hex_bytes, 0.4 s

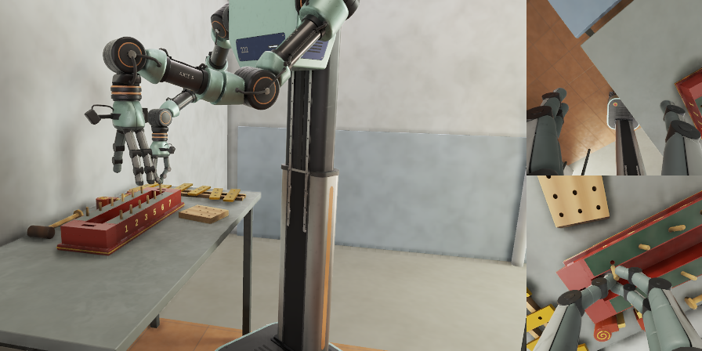R -388 331 1503, 0 100 -10, -58 -8 -81, 0, tips 0 -6 145, 12 9 147, -12 1 144. L -276 167 832, 0 100 0, -64 0 77, 126, tips 0 75 145, 12 -74 147, -12 -74 147. Base. Camera 1222, 0 20 98, 100 -2 0

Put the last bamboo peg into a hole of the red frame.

83C7E685A7808107FBFFF800800800800800800800800800800800800800800800000800800800800800800800800800800800800
